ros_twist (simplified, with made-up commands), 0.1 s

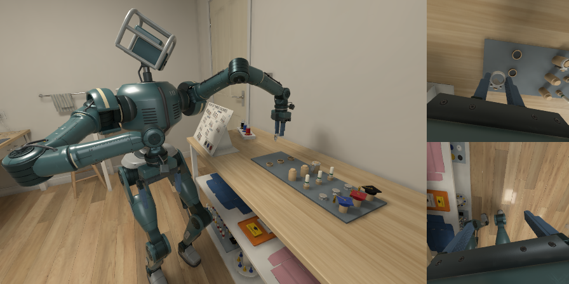R 379 -173 108, 0 0 -100, 0 -100 0, 110. L 394 536 152, 1 -1 -100, 91 -42 1, 32. Base. Camera 893 -400 484, -70 63 -34, 68 73 -5

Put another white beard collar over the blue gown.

right_twist: {linear: {x: 0.000, y: 0.000, z: 0.000}, angular: {x: 0.00, y: 0.00, z: 0.00}}
right_gripper: {position: 0.110}
left_twist: {linear: {x: -0.235, y: 0.131, z: 0.018}, angular: {x: -0.01, y: -0.02, z: -0.14}}
left_gripper: {position: 0.025}
cmd_vel: {linear: {x: 0.000, y: 0.000}, angular: {z: 0.00}}
